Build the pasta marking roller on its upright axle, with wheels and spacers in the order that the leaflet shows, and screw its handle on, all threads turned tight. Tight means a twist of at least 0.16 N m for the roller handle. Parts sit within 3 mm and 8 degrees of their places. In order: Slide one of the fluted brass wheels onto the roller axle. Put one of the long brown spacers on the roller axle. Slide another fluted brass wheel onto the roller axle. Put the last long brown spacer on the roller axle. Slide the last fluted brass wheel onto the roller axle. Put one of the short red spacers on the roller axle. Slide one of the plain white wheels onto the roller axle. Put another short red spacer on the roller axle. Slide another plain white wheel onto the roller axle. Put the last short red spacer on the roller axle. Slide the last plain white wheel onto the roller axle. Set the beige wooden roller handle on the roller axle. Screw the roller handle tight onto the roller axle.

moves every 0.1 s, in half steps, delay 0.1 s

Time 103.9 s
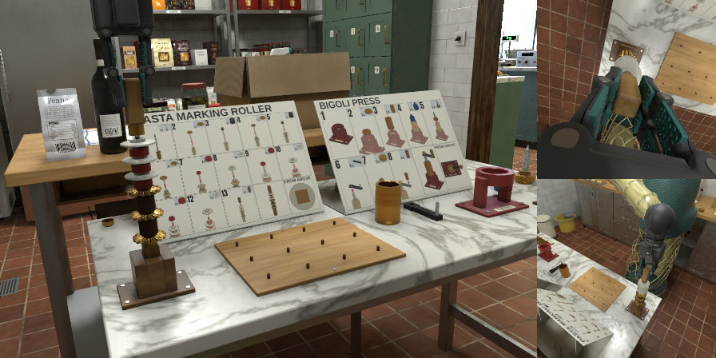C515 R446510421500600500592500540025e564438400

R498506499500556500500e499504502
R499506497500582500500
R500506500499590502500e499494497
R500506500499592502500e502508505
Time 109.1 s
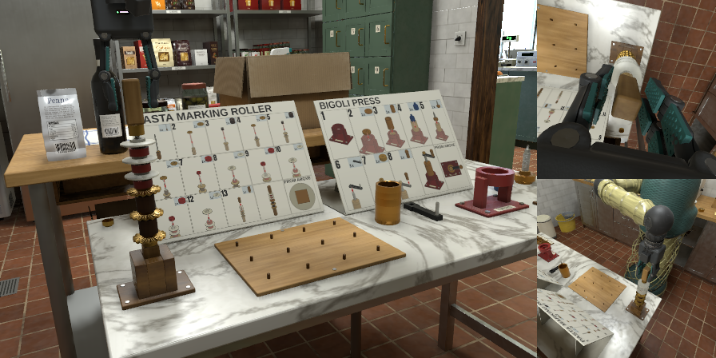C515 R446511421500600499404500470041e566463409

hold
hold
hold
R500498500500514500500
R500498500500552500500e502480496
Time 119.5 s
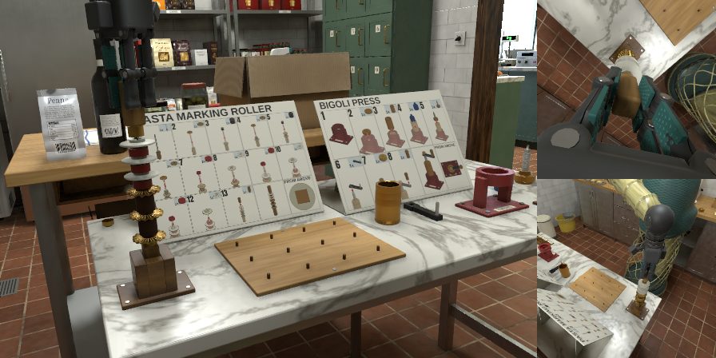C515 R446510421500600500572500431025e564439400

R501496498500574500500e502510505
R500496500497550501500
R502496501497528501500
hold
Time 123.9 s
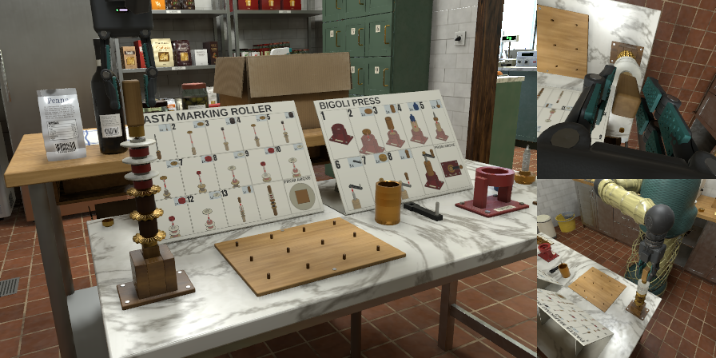C515 R446510421500600500404500471028e566463409

hold
R500500500500506500500
R500500500502538501500e501484498
R500500500502576501500
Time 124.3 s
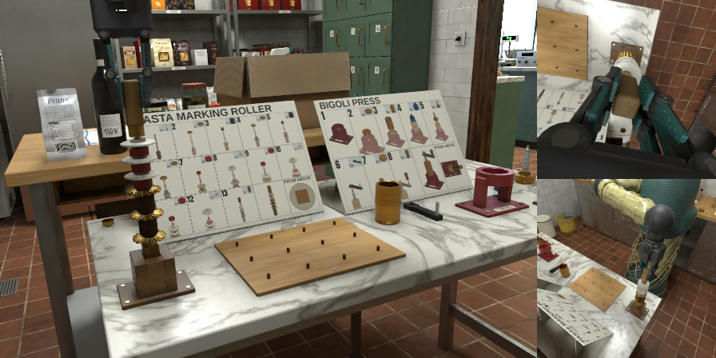C515 R446510421500600500403500476025e566463409

R500500500500596500500
R500500500500600500500
R500498500500600500500
R500498500500600500500
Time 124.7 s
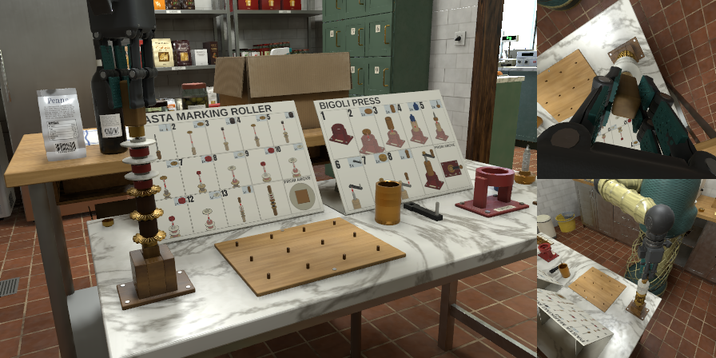C515 R446510421500600500411500546025e566459408

R502498501500600500500
R502498501500600500500
R500498500500600500500
R501498498500602500500
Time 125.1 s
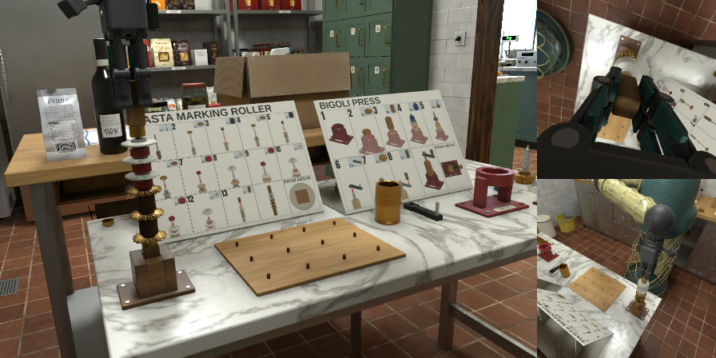C515 R446510421499600500467500594025e566456408

R501498498500604500500
R501498498498604499500
R500498500498604499500
R500498500498604499500
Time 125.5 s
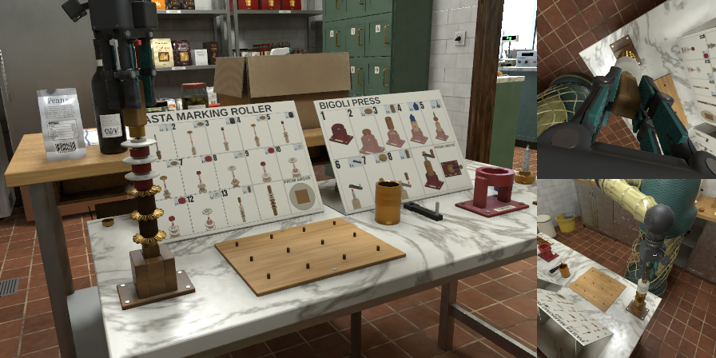C515 R446510421500600500544500590025e566453406

R501498498498604499500
R501498498500604500500
R501498498500606500500
R501498498498604499500
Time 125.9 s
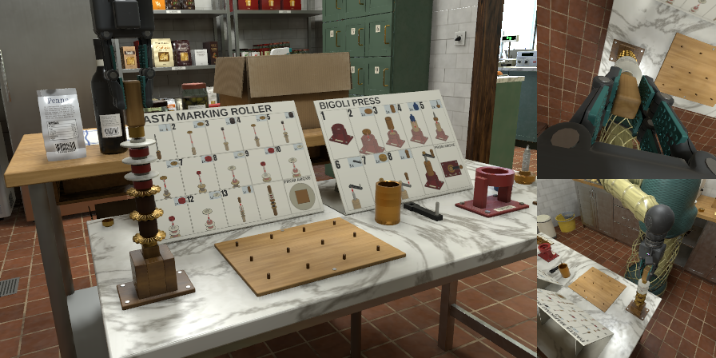C515 R446510421500600500595500532025e566448405

R500496500498604499500
R500496500500604500500
R501496498500604500500e494468484
R501496498500604500500
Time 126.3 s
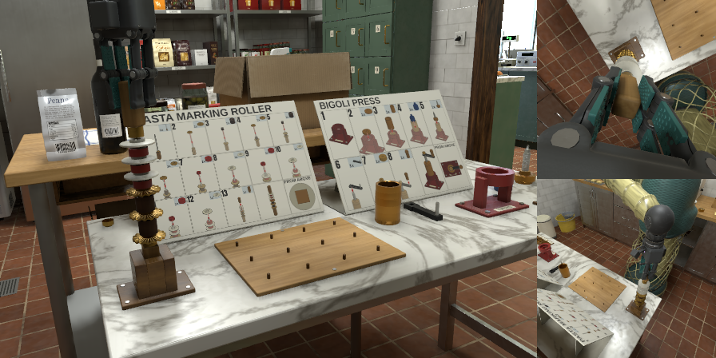C515 R446510421500600500589500454025e565443403

R499496497500604500500
R500496500500590500500
R500496500500560500500
R500496500500532500500e501504503
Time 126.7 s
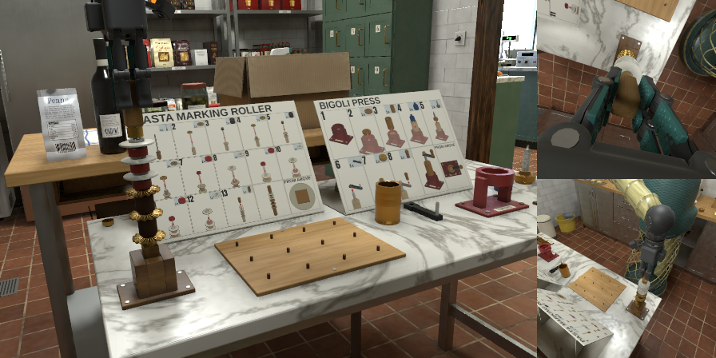C515 R446510421500600500538500408025e564437399

R500496500500514500500
hold
hold
hold
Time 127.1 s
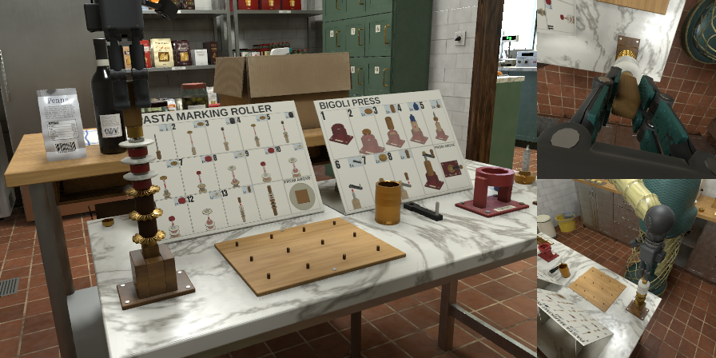C515 R446510421500600500529500404025e564438399

R501496498500500500519
hold
hold
hold
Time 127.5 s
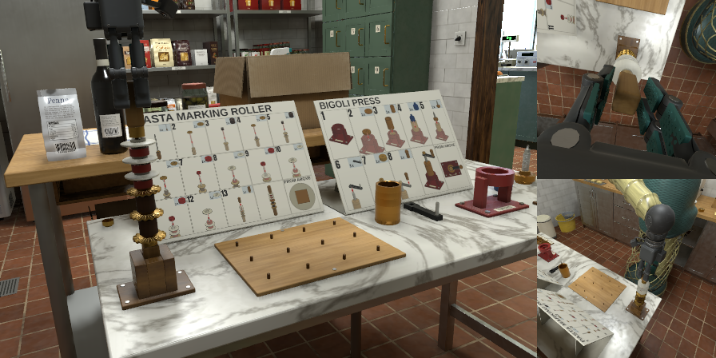C515 R446510421500600500529500404045e564438399

R500500500500478500500
R500500500500438500500
R500500500500408500500e509540522
R502502501500396500500
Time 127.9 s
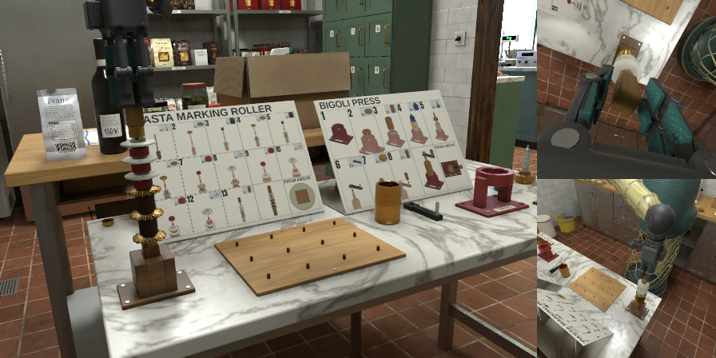C515 R446510421500600500557500418045e564439400

R502502501500396500500
R501500498500396500500
R499500497500396500500
R500502500500396500500
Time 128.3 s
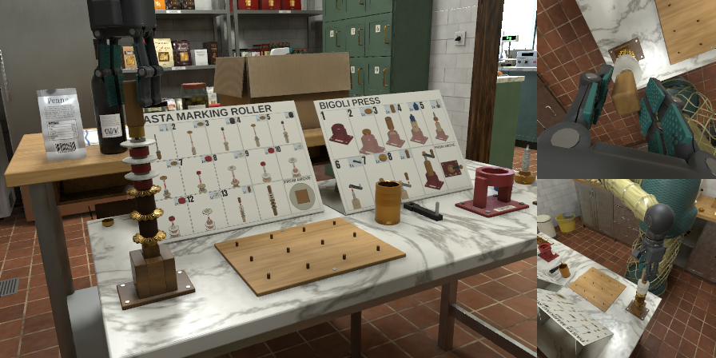C515 R446510421500600500599500484045e566447404

R500500500500396500500
R501500498500396500500
R500500500500398500500
R500500500500396500500
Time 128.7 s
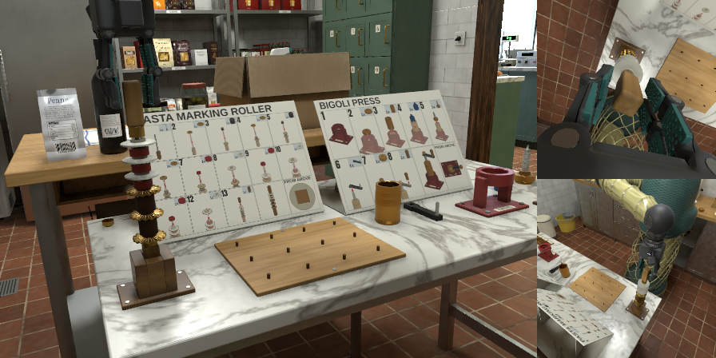C515 R446510421500600500581500559045e566451406

R500500500500396500500
R500500500500398500500
R500500500500398500500
R501500498500400500500
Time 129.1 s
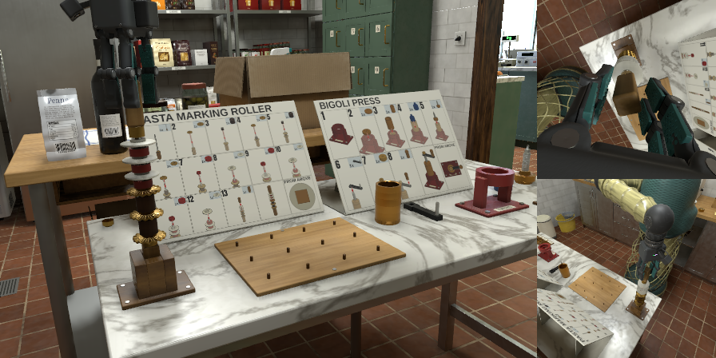C515 R446510421500600500516500599045e566455407

R500500500502402501500
R500500500502400501500
R501500498500400500500
R500500500500400500500
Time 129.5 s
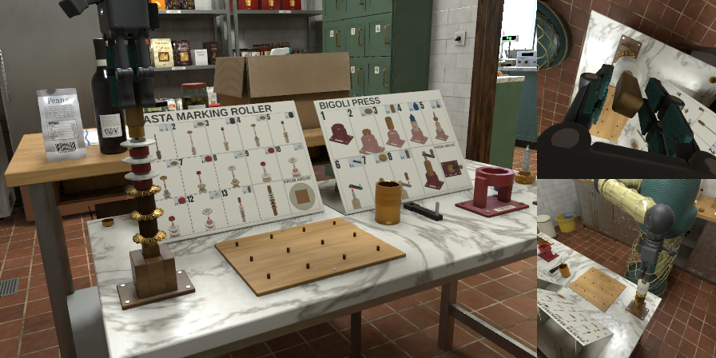C515 R446510421500600500443500582045e566458408

R500500500500400500500
R500500500501402498500
R500500500501402498500
R499500497500402500500
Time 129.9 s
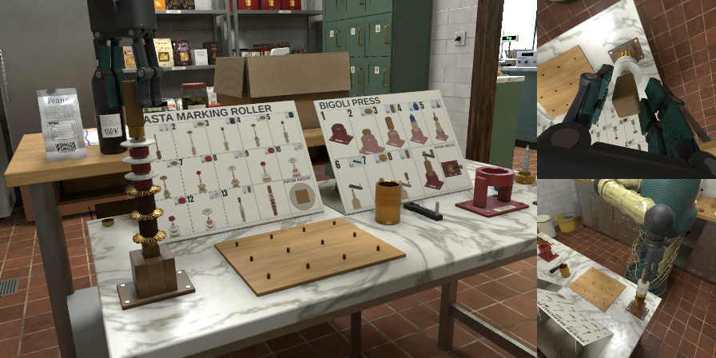C515 R446510421500600500402500521045e566461408

R501500498500424500500
R500500500500454500500
R500500500500478500500
R500500500500492500500
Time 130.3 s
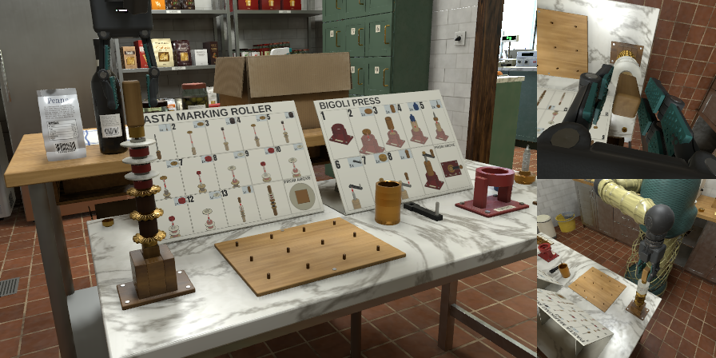C515 R446510421500600500404500472045e566462409

hold
R500498500500500500472
hold
hold
hold
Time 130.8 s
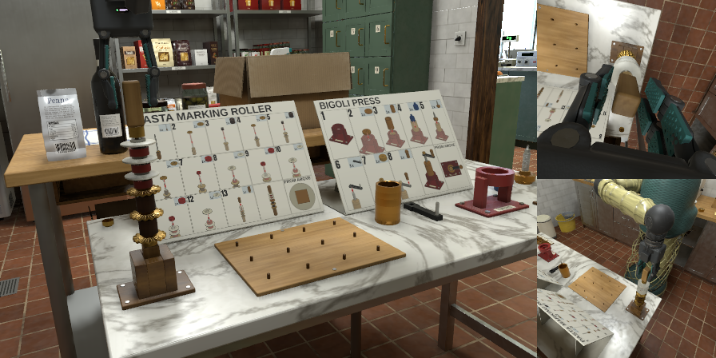C515 R446510421500600500404500470045e566462409

hold
hold
R501500498500504500500
R500500500500534500500e502482496
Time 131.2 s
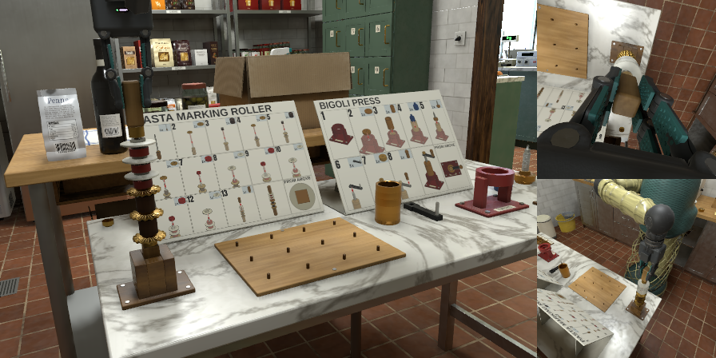C515 R446510421500600500404500471025e566462409

R500500500500574500500
R500500500500596500500
R500500500500600500500
R500500500500600500500
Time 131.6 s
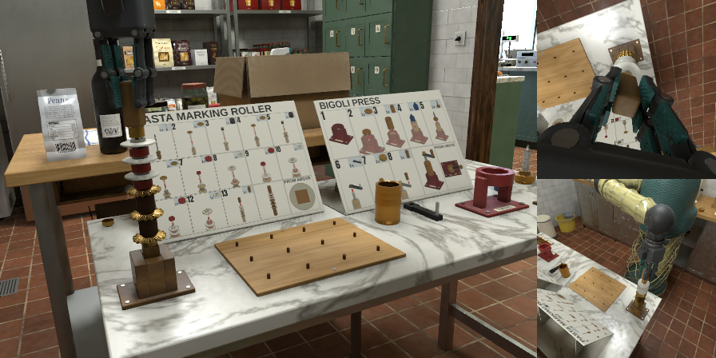C515 R446510421500600500401500517025e566459408

R501500498500600500500
R500500500500598500500
R500500500500598500500
R500500500500600500500
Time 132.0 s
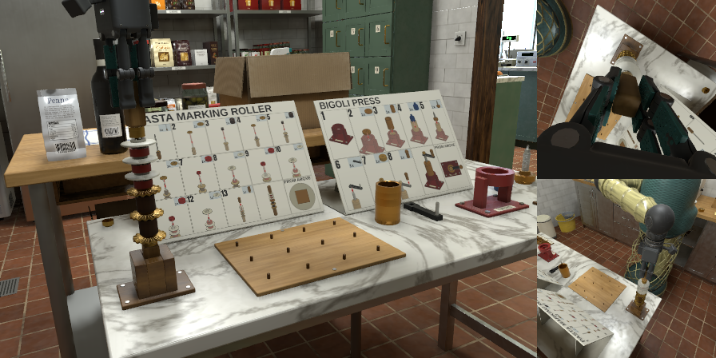C515 R446510421500600500448500585025e566456407

R501500498500602500500
R500498500500604500500
R500498500498606499500
R500498500498606499500
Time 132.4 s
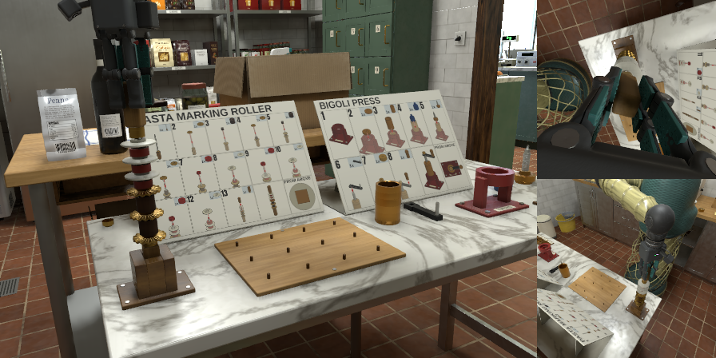C515 R446510421500600500523500597025e566452406

R501498498500602500500
R501498498500604500500
R501498498500604500500
R500498500500604500500
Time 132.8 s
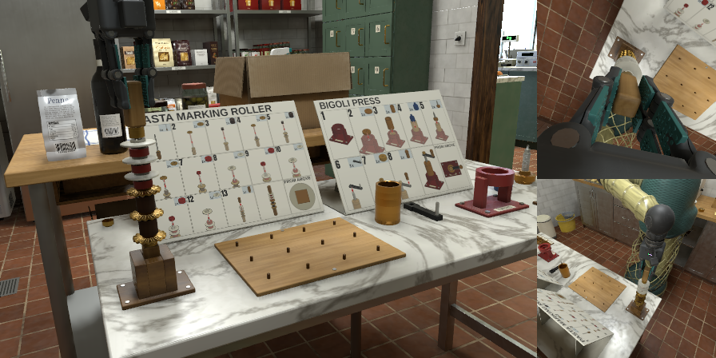C515 R446510421500600500586500551025e566448405

R500498500499604502500
R500498500499604502500
R501498498500604500500
R499498497500604500500
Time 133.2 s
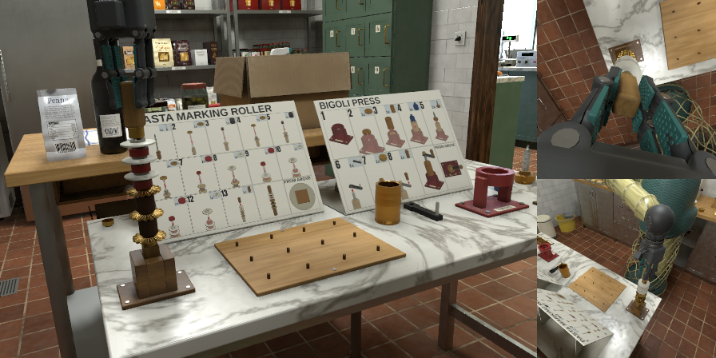C515 R446510421500600500597500475025e565443402

R499496497500602500500
R500496500499596502500
R502496501499588502500e499484493
R500496500499566502500
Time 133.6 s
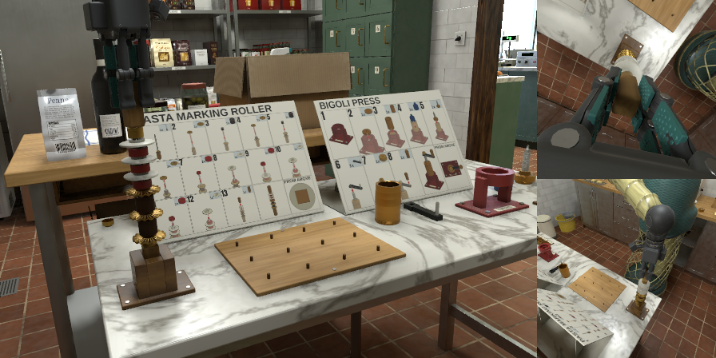C515 R446510421500600500554500416025e564438399

R500496500500542500500
R500496500500518500500
hold
hold
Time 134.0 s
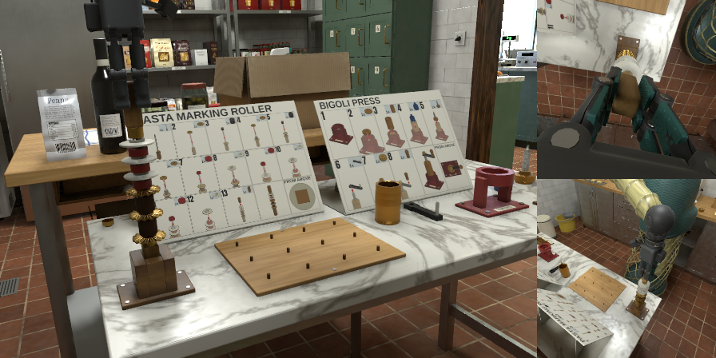C515 R446510421500600500529500404025e563436398

R501496498500500500519
hold
hold
hold
R500502500500476500500
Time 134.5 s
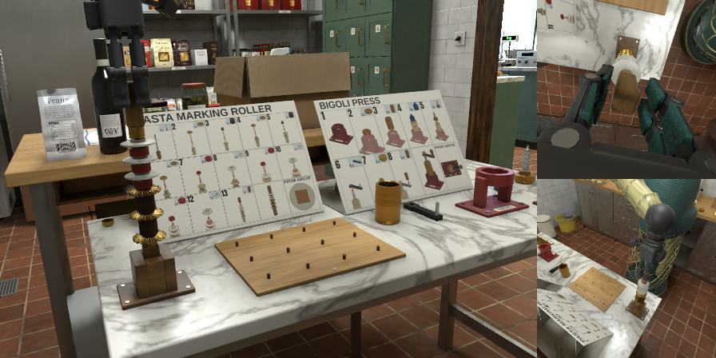C515 R446510421500600500529500404045e563436398

R500502500500434500500e507530519
R500500500500406500500
R501500503500398500500
R500500500500396500500
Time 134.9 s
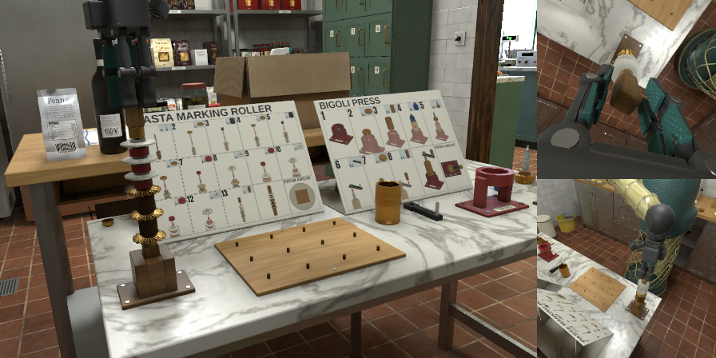C515 R446510421500600500567500425045e564441401

R499500497500394500500
R501502498500396500500
R500502500500396500500
R500502500500396500500
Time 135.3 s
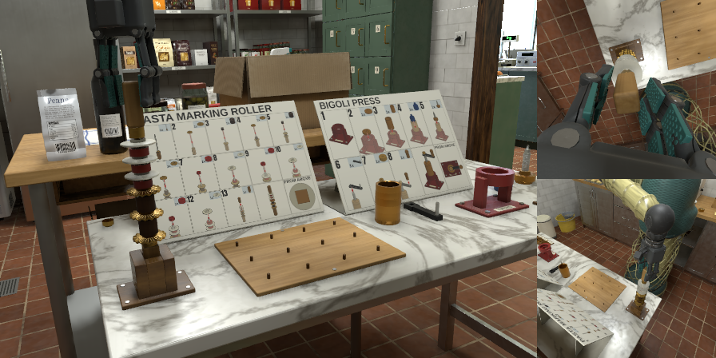C515 R446510421500600500600500495045e565446404

R501498498500396500500
R501500498500396500500
R500500500500398500500
R500500500500396500500
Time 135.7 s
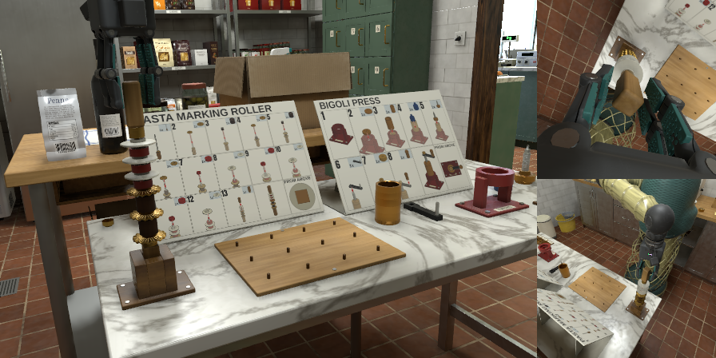C515 R446510421500600500573500568045e566451406

R500500500500398500500
R500500500500400500500
R500500500500400500500
R501500498500400500500
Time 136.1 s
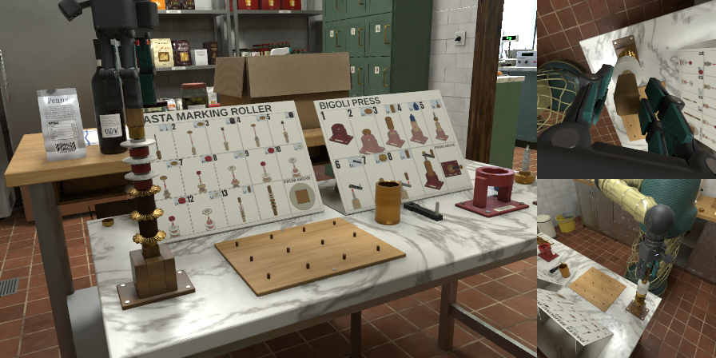C515 R446510421500600500504500600045e566455407

R500500500500400500500
R500500500500402500500
R501500498500402500500
R500500500500402500500
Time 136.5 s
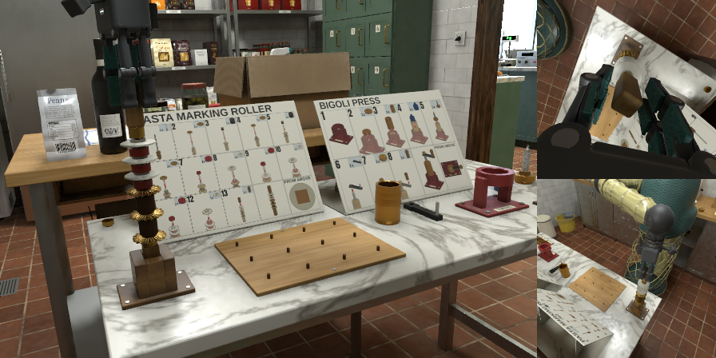C515 R446510421500600500434500575045e566458408

R500500500500400500500
R500500500500400500500
R500500500500404500500
R501500498500428500500
